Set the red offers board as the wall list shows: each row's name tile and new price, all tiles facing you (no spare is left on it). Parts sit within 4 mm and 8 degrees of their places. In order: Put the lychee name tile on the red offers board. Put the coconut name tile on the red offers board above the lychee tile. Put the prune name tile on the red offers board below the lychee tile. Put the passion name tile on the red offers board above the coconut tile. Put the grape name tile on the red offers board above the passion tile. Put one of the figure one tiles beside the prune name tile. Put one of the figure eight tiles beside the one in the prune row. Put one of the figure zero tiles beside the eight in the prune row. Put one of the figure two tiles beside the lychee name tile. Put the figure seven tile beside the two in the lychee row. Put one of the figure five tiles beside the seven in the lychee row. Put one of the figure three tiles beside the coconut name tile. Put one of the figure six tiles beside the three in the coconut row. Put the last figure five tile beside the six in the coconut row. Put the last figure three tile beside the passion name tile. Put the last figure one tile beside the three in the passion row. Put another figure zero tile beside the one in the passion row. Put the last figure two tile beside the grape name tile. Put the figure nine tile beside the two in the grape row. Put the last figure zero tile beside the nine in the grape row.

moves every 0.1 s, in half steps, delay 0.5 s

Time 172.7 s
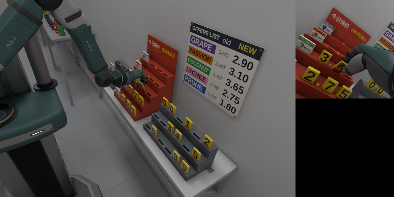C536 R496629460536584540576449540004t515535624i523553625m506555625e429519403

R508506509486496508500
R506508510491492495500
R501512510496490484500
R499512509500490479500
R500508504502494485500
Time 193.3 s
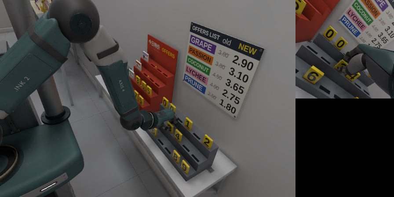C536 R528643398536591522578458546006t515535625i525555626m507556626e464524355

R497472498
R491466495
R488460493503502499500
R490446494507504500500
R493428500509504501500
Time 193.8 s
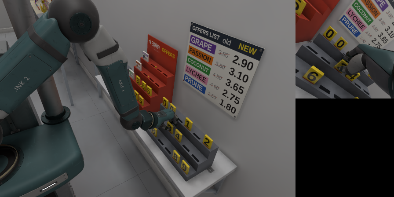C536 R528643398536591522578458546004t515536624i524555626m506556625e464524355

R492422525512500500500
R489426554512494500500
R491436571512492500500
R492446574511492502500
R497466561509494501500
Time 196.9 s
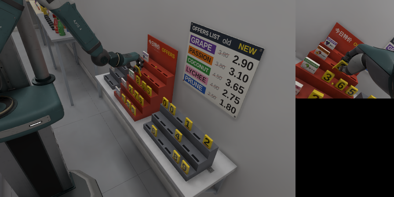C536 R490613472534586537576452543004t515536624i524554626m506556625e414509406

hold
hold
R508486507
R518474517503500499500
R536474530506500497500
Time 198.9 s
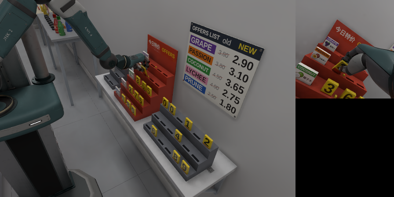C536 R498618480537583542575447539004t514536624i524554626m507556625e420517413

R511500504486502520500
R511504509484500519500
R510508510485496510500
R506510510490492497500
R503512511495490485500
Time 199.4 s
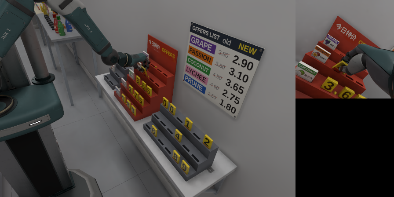C536 R499618479530589536580456542004t514536624i524553625m507556625e419515412

R499512509499490478500
R499508506
R499504502501498494500
hold
hold
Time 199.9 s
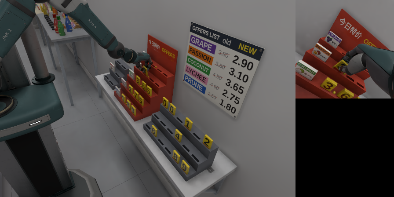C536 R501620481522594527581467549004t515537624i524555626m507556625e419516413

Rt500508498i499494498m500498500
R499500502t500503499i500498499m500499500
R497500501t500499500i500501500m500501500
R497498501t500497500i500503500m500503500
R497488501t500495500i500505500m500505500
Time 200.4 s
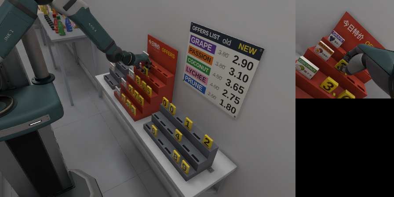C536 R501621482529592528576461552004t516537624i524556626m507556625e420517414

R498474499t500492500i500510499m500508500
R498462499t500495500i499507499m500506500
R498458496i499504500
R495468476499502497500i499500500
R493482452498504496500i500499500
R488504428498506496500
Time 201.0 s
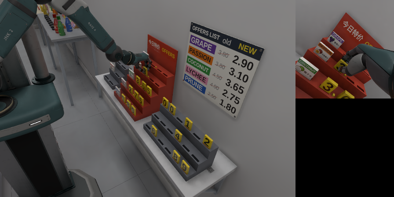C536 R500619482529592528576461552012t516533624i525560626m507560626e420517414

R485522419496508495500
R491536423496508495500
R499542437496508495500
R507538453
R506528469498504499500
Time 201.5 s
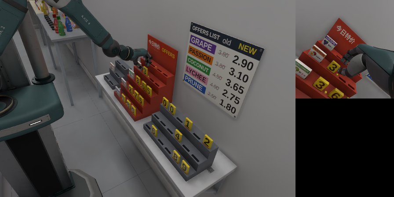C536 R499612475531591526576459551021t516529624i524565625m507565626e415511409

R503514483
hold
R501500498
hold
hold
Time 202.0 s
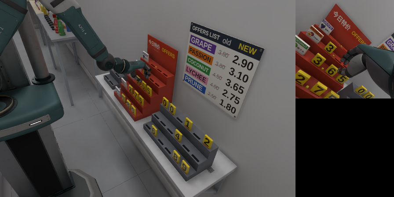C536 R499621459536591522578458547021t516529624i524565625m507565626e418511405

B503500500
B512500500
B524500500
B535500500
B545500500
B554500500
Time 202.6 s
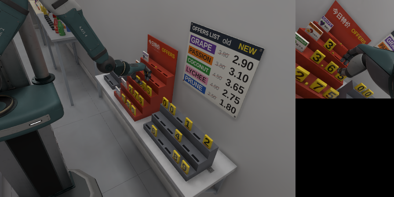C536 R499622457536591522578458546021t516529624i524565625m507565626e419512405

B561500500
B566500500
B568500500
B568500500
B566500500
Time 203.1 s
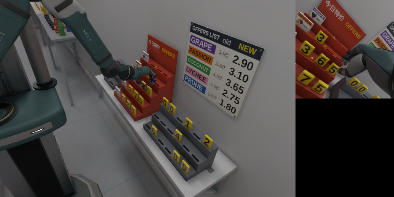C536 R506622446536591521578458546021t516529624i524565625m507565626e426512393

B562500500
B556500500
B548500500
B538500500
B527500499
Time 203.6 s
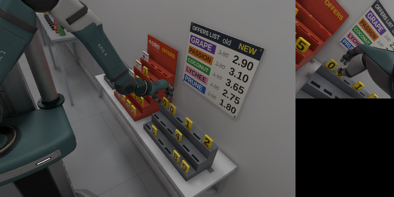C536 R524622416536591522578458546021t516529624i524565625m507565626e444512364

B515500499
hold
hold
hold
hold
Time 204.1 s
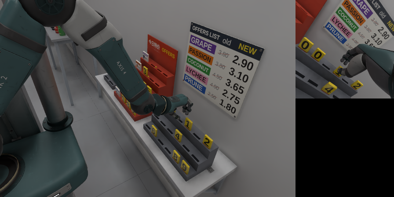C536 R538622393536591522578458546021t516529624i524565625m507565626e458512341

hold
hold
hold
hold
R512506507
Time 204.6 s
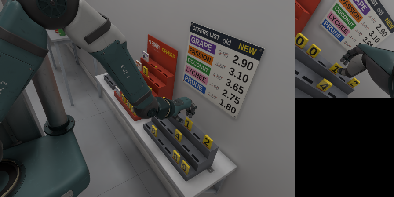C536 R540622390536591522578458546021t516529624i524565625m507565626e460512337

R525514517
R525528517
R517536510
R507538504
R502534501
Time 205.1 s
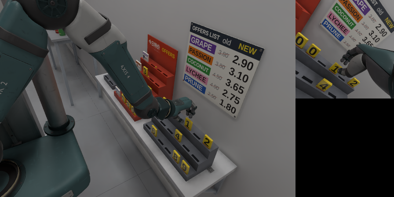C536 R540622389536591522578458546021t516529624i524565625m507565626e460512337

R500522500
hold
hold
hold
hold
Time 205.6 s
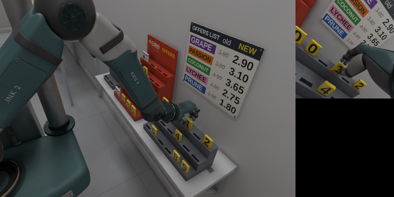C536 R545629392536591522578458546021t516529624i524565625m507565626e466518341

Rt500505500i500495500m500494500
hold
Ri500495500m500494500
Rt499504500i500494500m500494500
Rt499504500i500495500m500494500
Rt500504500i500494500m500494500
Rt500499500i500494500m500499499
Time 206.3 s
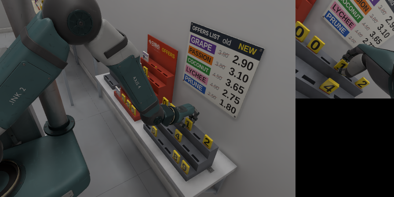C536 R545632393536591522578458546019t516529624i524564625m507564626e468520342

Rt500504499i499498499m499497498
Rt501509497i499497498m499496497
Rt501513496i498497498m499495498
R500498500
R498488499
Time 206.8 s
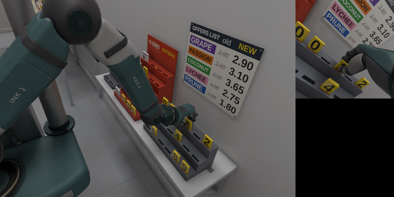C536 R545632393536591522578458546006t515534625i524556626m507555626e468520342

R497476498m500494497
R496470495t501510497
R490468494
R471476486504502500500
R458480485509502501500
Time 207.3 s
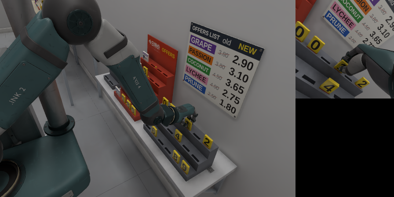C536 R545632392536591522578458546004t515535624i523555626m506555626e468520342

R455472511512500500500
R459456543513494501500
R465450556513494501500
R471456555512494500500
R483472546509494501500
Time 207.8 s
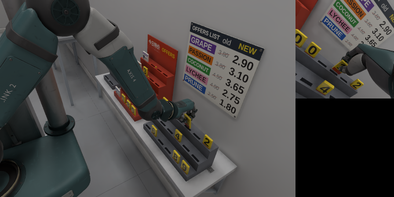C536 R542625391536590523578457545004t515535624i523555626m507554625e463515339

R493488535506496501500m499496499
R497498521
hold
hold
hold
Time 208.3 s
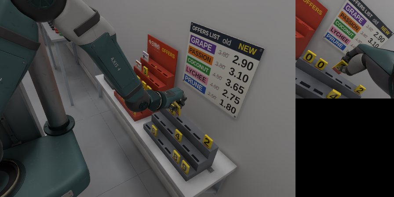C536 R532615400535587534577453543004t515535624i523555626m507554625e455509339

hold
hold
hold
R500500500
Rt499510497m500496498
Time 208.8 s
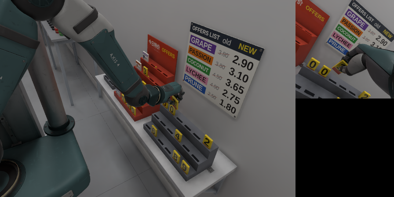C536 R531613405534587537576452543004t515535624i523555626m506554626e454509340

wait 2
B497500500
B488500500
B475500500
B461500500
B450500500
B442500500
B437500500
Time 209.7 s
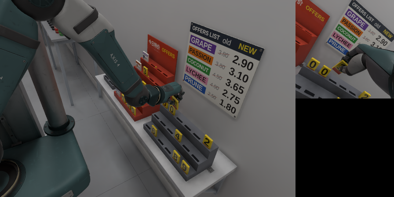C536 R531614405534587537576452543004t515535624i523555626m506554626e454509340

B435500500
B436500500
B441500500
B448500500
B457500500
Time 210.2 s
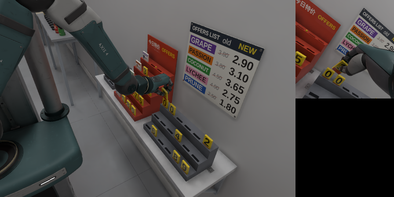C536 R520614423534587537576452543004t515535624i523555626m506554626e443509358

B469500500
B482500500
hold
hold
hold
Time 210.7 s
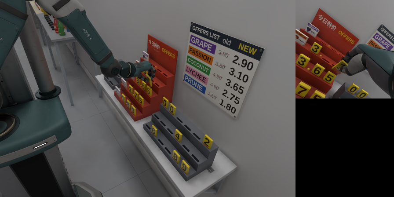C536 R504614450534587536576452543004t515535624i523555626m506554626e427509385

hold
hold
hold
hold
R496494502501498498500
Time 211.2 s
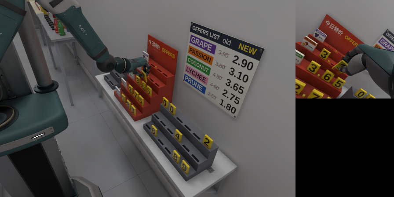C536 R499614458534587537576452543004t515535624i523555626m506554626e422509393

R496486507
R508472518500498496500
R523466532501496494500
R538484538502498492500
R546510536503498490500
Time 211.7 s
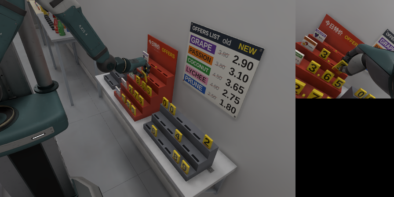C536 R499614458534587537576452543004t515535624i523555626m506554626e422509393

R533532524502498492500
R515540511501500494500
R502532501502500497500
R498522499
R497514498
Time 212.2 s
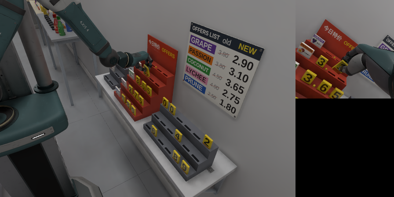C536 R503608464537585538573448544004t515535624i523555626m506554626e422510394

R495508497
R493504496
R493504496
R491504495498500499500
R493502496
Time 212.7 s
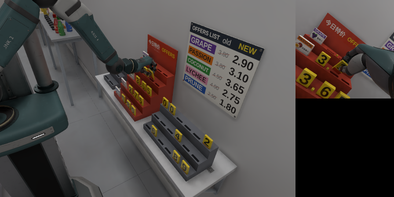C536 R508616467540582540571444544004t515535624i523555626m506554626e429517399

R499500497494500506500
R505498499490500513500
R510498499490502517500
R510498499489502519500
R511500504486502520500
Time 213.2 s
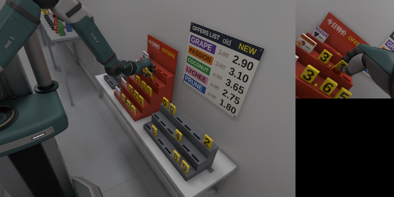C536 R506618466540582540570444544004t514535624i523555625m506554626e429517399

R512504507483500520500
R510508510486498513500
R507510511490494501500
R502510508495492488500
R499512506499492481500
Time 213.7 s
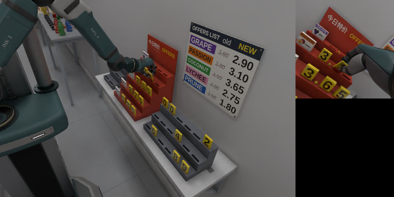C536 R507618465531589533576456547004t514535624i523554625m506554625e427515398

R500508504502494485500
hold
R499502502
Ri500494498
Rt499507498i500496498m500497499
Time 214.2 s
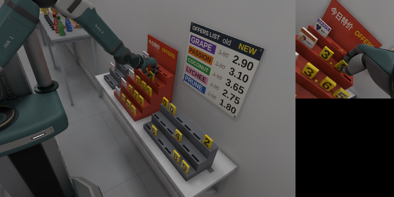C536 R509620468525594524577465554004t515536624i523555626m506554625e428517399

Rt500502499i500499499m500499499
R500502500t500499500i499501500m500501500
R498502499t500497500i500503500m500503500
R498500499t500495500i500505500m500505500
R497486501t500491500i500509499m500510499
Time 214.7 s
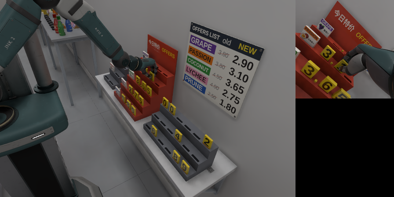C536 R509621468531592526573460556004t515536624i524556626m506554626e429517400

R497472501t500495500i500506500m500508500
R498460499t500498500m500505500
R499456495t500501500
R494468474500502500500
R491486448501506498500
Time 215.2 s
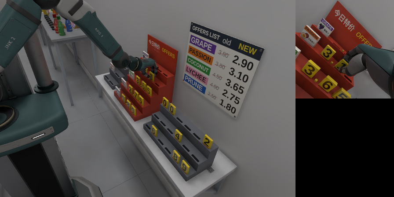C536 R509621468531592526573460556010t515533624i524559626m507557626e429517400

R488506426501508498500
R488522414499510497500
R495536421499510497500
R504542433499510497500
R509538449498508499500
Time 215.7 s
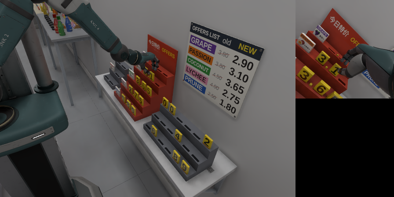C536 R508613466531592525573460555021t515529624i524565626m507565625e425512396

R507528465498506499500
R504512481
R501504494
R501500498
hold
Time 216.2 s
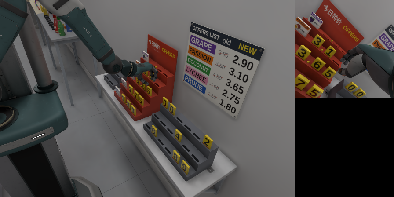C536 R507618447535591523577458548021t515529624i524565626m507565625e426510391

hold
B505500500
B519500500
B534500500
B544500500
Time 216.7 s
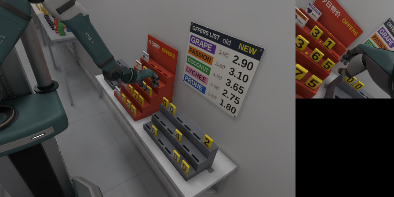C536 R508622442536591521578458547021t515529624i524565626m507565625e428512390

B544500500
R498500503 B535500500
B518500500
hold
hold
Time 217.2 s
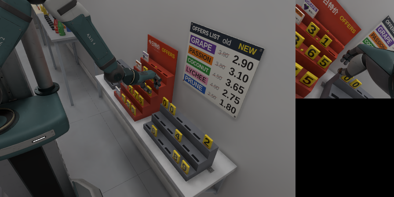C536 R511622436536591521578458547021t515529624i524565626m507565625e432512384

hold
hold
hold
hold
hold
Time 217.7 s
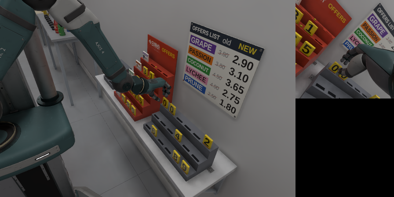C536 R519622424536591522578458547021t515529624i524565626m507565625e439512372

hold
R514506508
R526514515
R529526514
R520534509
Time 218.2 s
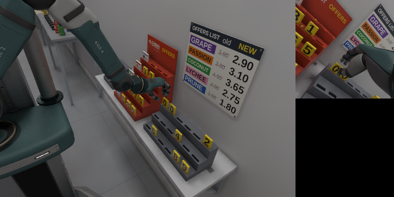C536 R519622424536591521578458547021t515529624i524565626m507565625e439512372

R509538505
R503536502
R500524500
hold
hold
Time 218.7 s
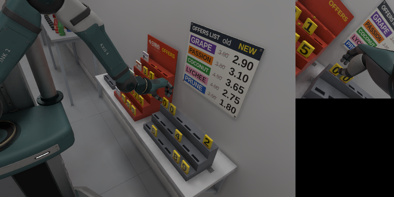C536 R523625426536591521578458547021t515529624i524565626m507565625e442515374

hold
Rt500504500i500494500m500495500
hold
Rt500504501i500494500m500494500
Rt500504501i500494500m500494500
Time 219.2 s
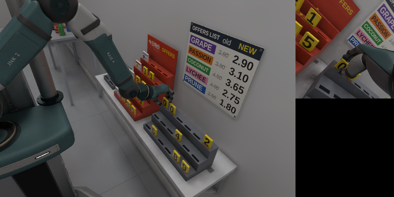C536 R524632427536591521578458547021t515529624i524565626m507565625e447520377

Rt500504500i500494500m500494500
Rt500506500i500493500m500494500
Rt500502499i500496499
Rt500506498i499497498m499498498
R500500500t501511496i498496497m499498497
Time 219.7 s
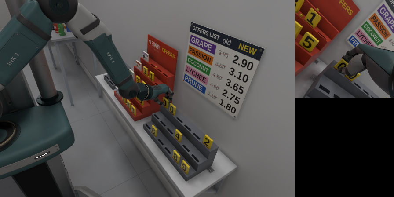C536 R524632427536591521578458547012t515533625i524559626m507559626e447520377

Rt501514496i498495498m499496497
R500496500
R500488500t501512496
R498476499i499494498
R493468496
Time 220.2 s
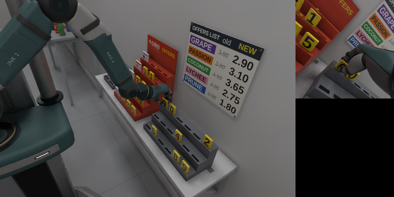C536 R524632427536591521578458547005t515534625i524554626m506555626e447520377

R488468493503502499500
R473478487504502500500
R460482486507502500500
R454470512512498500500
R459454543513496501500
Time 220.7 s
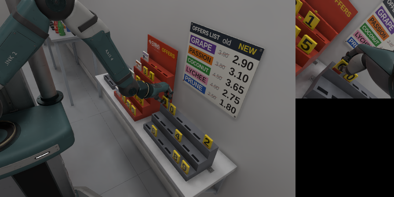C536 R524629427536591521578458547004t515536624i524555626m506556625e445518376

R464450558513494501500
R471458555512494503500
R483474546509494501500
R492486537506496501500
R497498521
